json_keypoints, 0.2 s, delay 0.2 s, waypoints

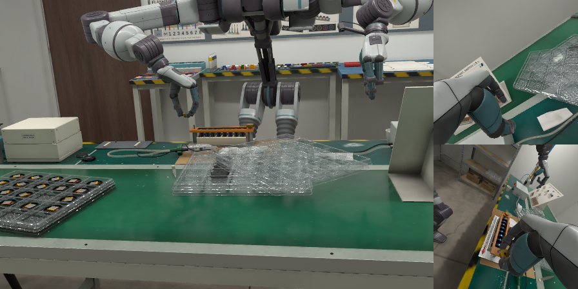R 538 -144 127, 0 -1 -100, -1 100 -1, 16, tips 21 39 153, 34 77 155, 8 75 154. L 580 480 208, 1 0 -100, -98 -17 -1, 30, tips 22 -23 153, 22 -93 155, 9 -54 92. Base. Camera 1962 519 441, -90 -35 -27, -34 94 -6
{"right": {"points": [538.2, -142.9, 246.8, 538.1, -162.4, 127.0, 537.8, -126.4, 126.6], "thumb": [21.3, 39.3, 153.4], "index": [33.8, 76.6, 155.0], "middle": [8.4, 74.8, 154.2]}, "left": {"points": [578.9, 479.6, 328.2, 555.4, 475.5, 208.0, 604.4, 484.2, 208.4], "thumb": [21.7, -23.3, 153.2], "index": [21.7, -92.5, 154.8], "middle": [8.5, -54.5, 92.4]}, "base": [0.0, 0.0, 0.000]}

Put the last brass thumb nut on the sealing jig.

{"right": {"points": [536.0, -118.7, 233.5, 536.5, -129.8, 113.5, 536.5, -108.6, 113.4], "thumb": [22.7, 50.5, 150.4], "index": [32.8, 69.2, 152.9], "middle": [8.2, 71.0, 152.9]}, "left": {"points": [578.6, 480.0, 328.0, 554.8, 475.7, 207.8, 604.9, 484.6, 208.3], "thumb": [22.6, -22.7, 153.2], "index": [21.6, -92.4, 154.9], "middle": [8.4, -54.0, 91.9]}, "base": [0.7, 0.1, 0.000]}
